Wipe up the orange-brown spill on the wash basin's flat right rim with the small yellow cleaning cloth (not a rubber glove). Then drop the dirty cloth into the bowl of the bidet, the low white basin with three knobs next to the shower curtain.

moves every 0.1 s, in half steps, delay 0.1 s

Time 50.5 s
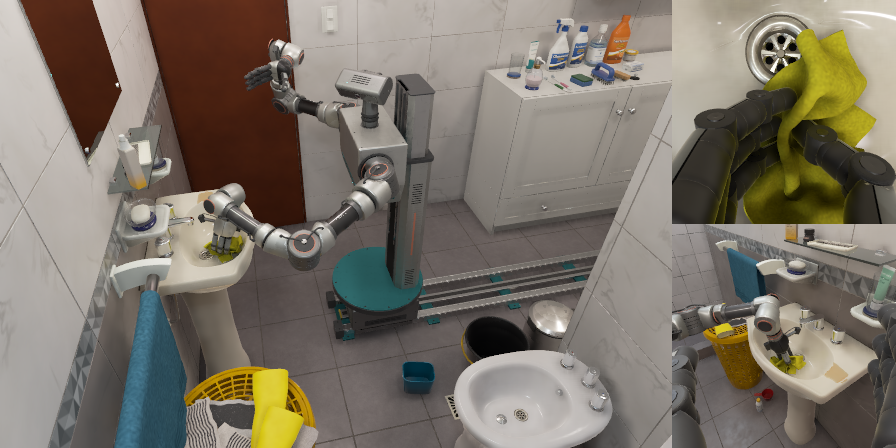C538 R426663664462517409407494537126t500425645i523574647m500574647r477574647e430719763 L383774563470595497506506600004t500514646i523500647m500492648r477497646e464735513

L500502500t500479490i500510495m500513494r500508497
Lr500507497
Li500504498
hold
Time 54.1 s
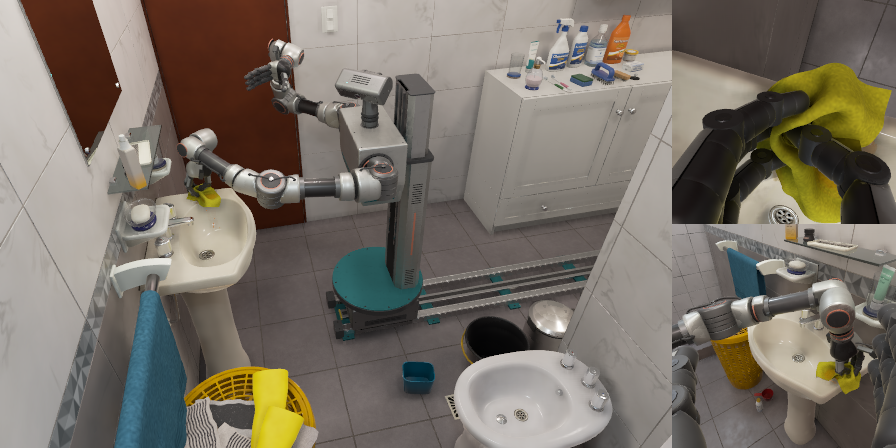C538 R426663664462517409407494537126t500425645i523574647m500574647r477574647e430719763 L353746617466594507589530535002t500510644i523508643m500490648r477504643e436712563

hold
L506502501
L519502504
L536502507
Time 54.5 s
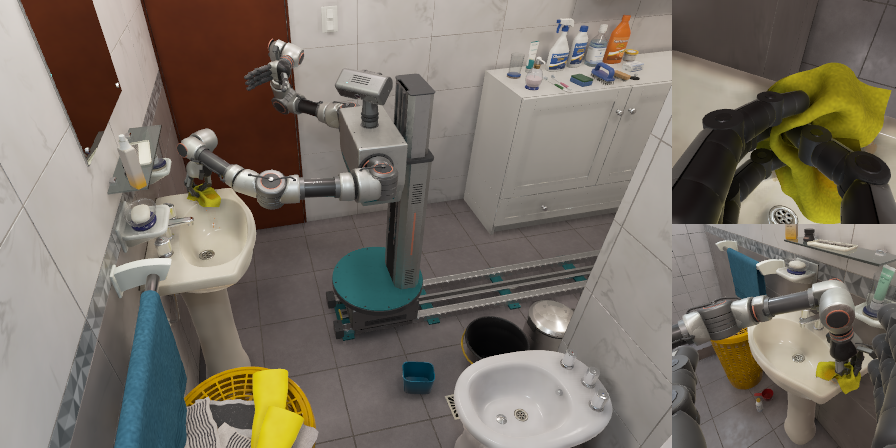C538 R426663664462517409407494537126t500425645i523574647m500574647r477574647e430719763 L353747617466594507589530535002t500509644i523508643m500490648r477504643e436712563

L546502507m500516494
L550502509
L553502510
L554502509
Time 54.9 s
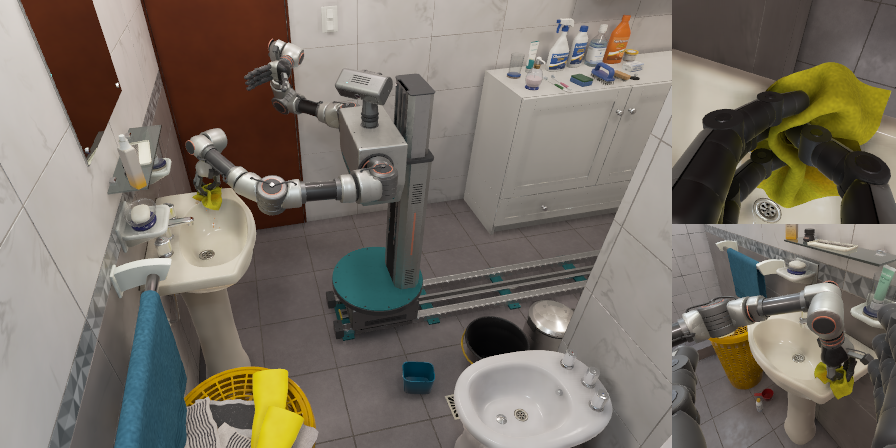C538 R426663664462517409407494537126t500425645i523574647m500574647r477574647e430719763 L363747619465594507589530535002t500509644i523508643m500490648r477504643e437713556

L553504503
L534504494
L498502482
L466502475
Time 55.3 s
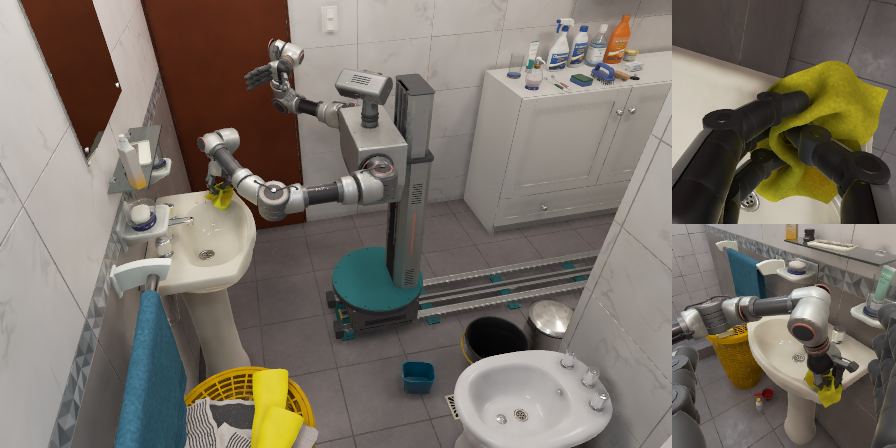C538 R426663664462517409407494537126t500425645i523574647m500574647r477574647e430719763 L373747620465593507589530535002t500509644i523508643m500490648r477504643e439715550

L449504479
L444504485
L442502486
L442504486
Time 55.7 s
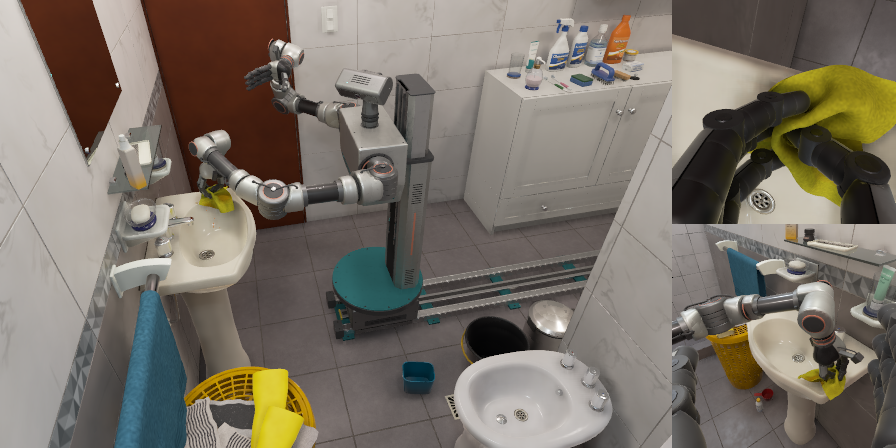C538 R426663664462517409407494537126t500425645i523574647m500574647r477574647e430719763 L364747615466594507589529535002t500509644i523508643m500490648r477504643e438714552

L442504486
L451504478
L471504464
L495504465
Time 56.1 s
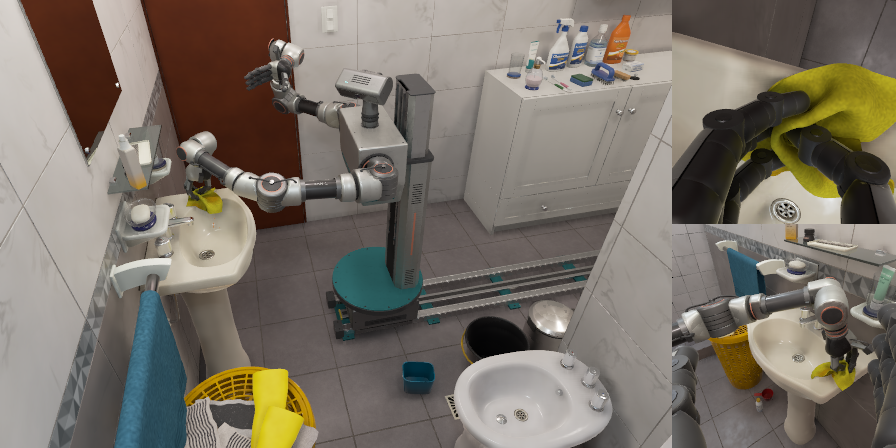C538 R426663664462517409407494537126t500425645i523574647m500574647r477574647e430719763 L353747612467594507589529535002t500509644i523508643m500490648r477504643e437712559

L523504484
L544504508
L551504518
L554504519
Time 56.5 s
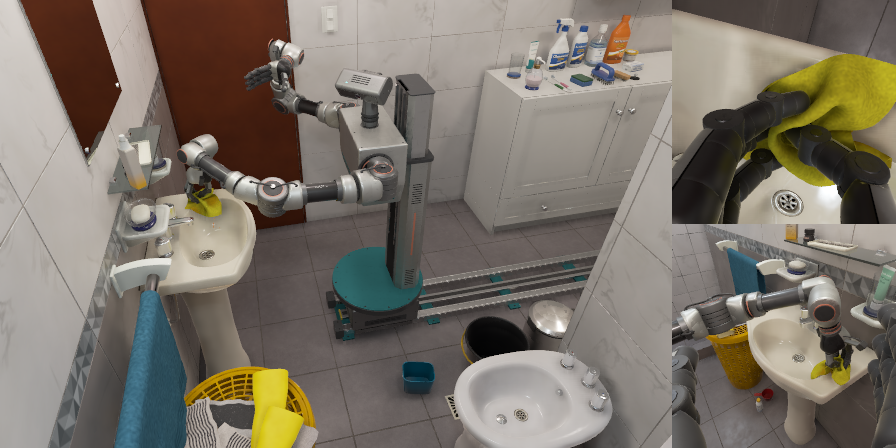C538 R426663664462517409407494537126t500425645i523574647m500574647r477574647e430719763 L357747608466594507589530535002t500509644i523508643m500490648r477504643e438713553

L556504515
L554502512
L550504512
L541504511
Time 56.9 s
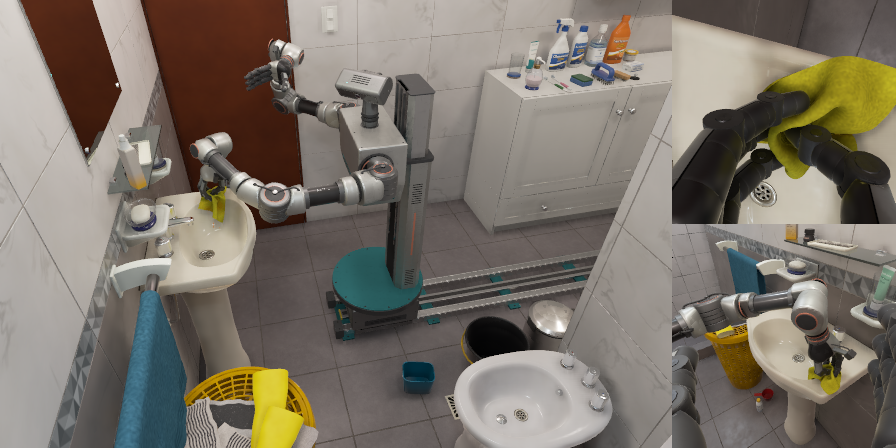C538 R426663664462517409407494537126t500425645i523574647m500574647r477574647e430719763 L368747612465593507588530535002t500509644i523508643m500490648r477504643e440714546

L533502509
L523502506
hold
hold
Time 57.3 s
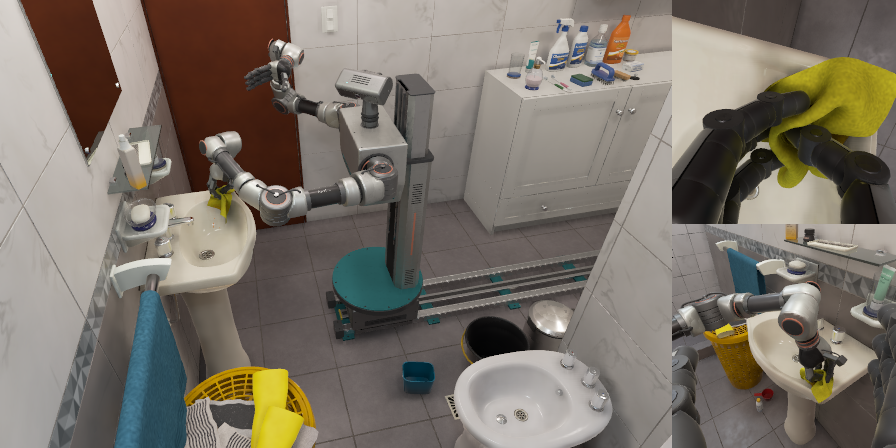C538 R426663664462517409407494537126t500425645i523574647m500574647r477574647e430719763 L376747613465594507589530535002t500509644i523508643m500490648r477504643e441714544

hold
hold
L504480499
L511454498
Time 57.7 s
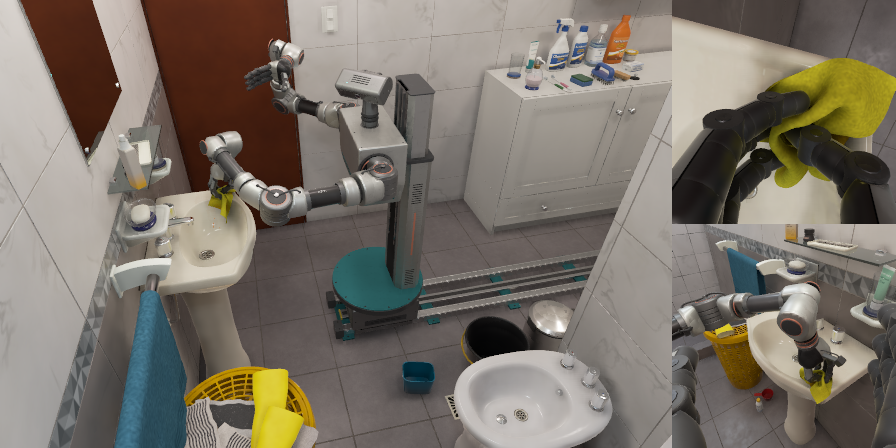C538 R426663664462517409407494537126t500425645i523574647m500574647r477574647e430719763 L376747614466594507589530535002t500509644i523508643m500490648r477504643e442714544

L514432495
L519424489
L531428474501496497500
L542436459501492497500
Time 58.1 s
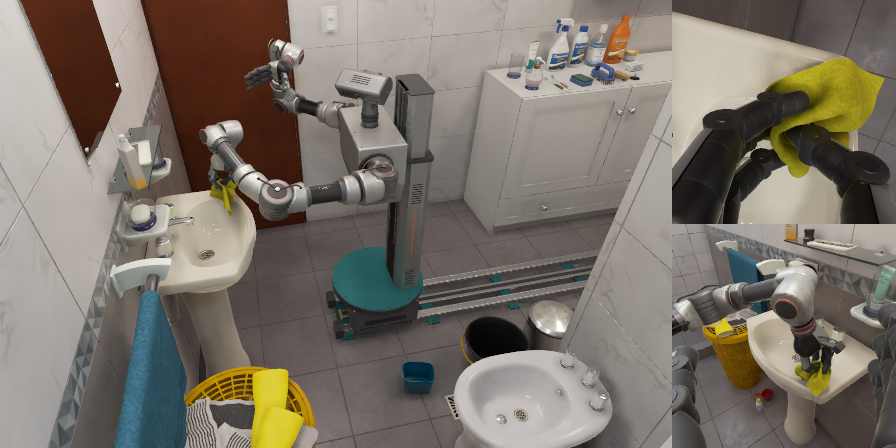C538 R426663664462517409407494537126t500425645i523574647m500574647r477574647e430719763 L379734612466594507589530535002t500509644i523508643m500490648r477504643e442707543

L550452446501490497500
L556468440501490497500e535472442
L551478441501490497500e540474439
L546484447499490496500e539476447
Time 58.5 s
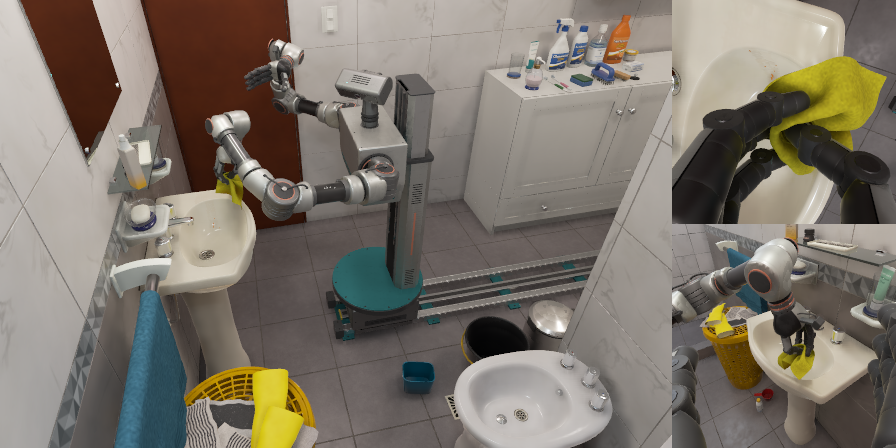C538 R426663664462517409407494537126t500425645i523574647m500574647r477574647e430719763 L390723602467594506587528541002t500509644i523508643m500490648r477504643e448701533

L538490457499492496500e533474460
L529492468499494498500e527482469
L516496482e515494483
hold
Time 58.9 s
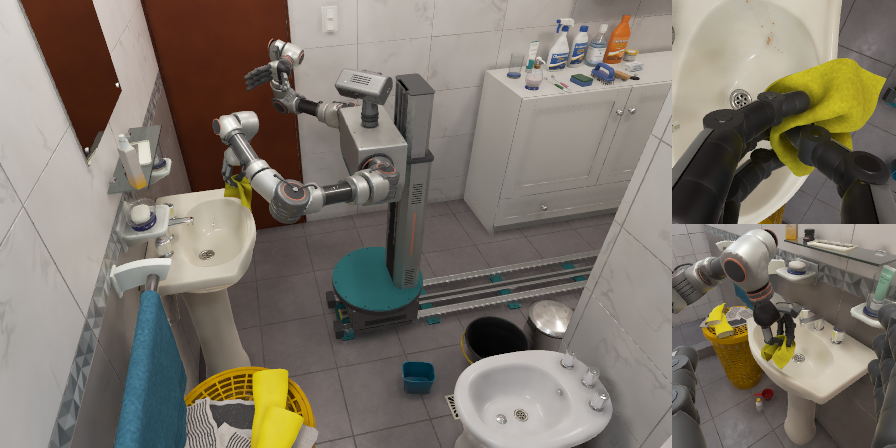C538 R426663664462517409407494537126t500425645i523574647m500574647r477574647e430719763 L399720592467594504584527547002t500509644i523508643m500490648r477504643e456696523

L498500501501500497500
L498500501
hold
hold
